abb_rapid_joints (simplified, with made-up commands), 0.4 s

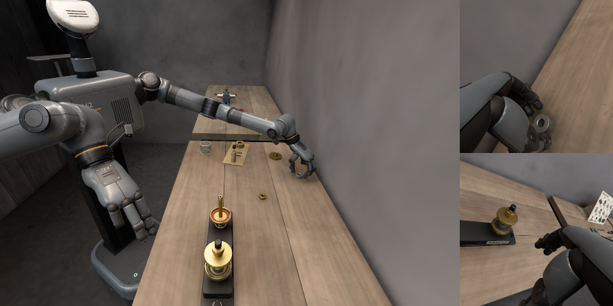R joints 50 76 -29 112 -116 86 -128, 548 -224 200, 0 0 -100, 98 -18 0, 96, tips 17 -13 122, 29 106 123, 6 107 125, -13 40 67. L joints 50 47 -35 56 56 -53 9, 760 405 28, 2 0 -100, -100 2 -2, 38, tips 17 -20 123, 26 -74 125, 6 -74 124, -13 -40 67. Torso joints 635. Base. Camera 890 -379 564, -45 72 -52, 84 54 2
T_ROB_R: MoveAbsJ [50.1,76.2,-29.2,112.1,-116.4,86.1,-127.9], v10, fine, tool0;
T_ROB_R: g_MoveTo 96.0;
T_ROB_R: Set_thumb [16.8,-13.0,121.8];
T_ROB_R: Set_index [29.1,106.0,123.5];
T_ROB_R: Set_middle [5.6,107.0,124.6];
T_ROB_R: Set_ring [-13.1,39.9,67.2];
T_ROB_L: MoveAbsJ [50.4,47.0,-35.5,55.8,56.1,-52.8,9.4], v10, fine, tool0;
T_ROB_L: g_MoveTo 37.6;
T_ROB_L: Set_thumb [16.7,-19.7,123.3];
T_ROB_L: Set_index [26.0,-73.7,124.9];
T_ROB_L: Set_middle [5.6,-74.0,124.3];
T_ROB_L: Set_ring [-13.1,-40.4,66.7];
Set_torso [634.5];
Set_base [0.0,0.0,0.0];

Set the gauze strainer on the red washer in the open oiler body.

T_ROB_R: Set_thumb [16.8,-12.7,121.9];
T_ROB_R: Set_ring [-13.0,39.9,67.0];
T_ROB_L: MoveAbsJ [50.2,46.4,-35.6,54.9,56.0,-51.9,9.0], v30, fine, tool0;
T_ROB_L: g_MoveTo 36.9;
T_ROB_L: Set_thumb [16.7,-20.6,123.3];
T_ROB_L: Set_index [25.9,-71.7,124.9];
T_ROB_L: Set_middle [5.6,-73.0,124.3];
T_ROB_L: Set_ring [-13.1,-40.4,66.8];
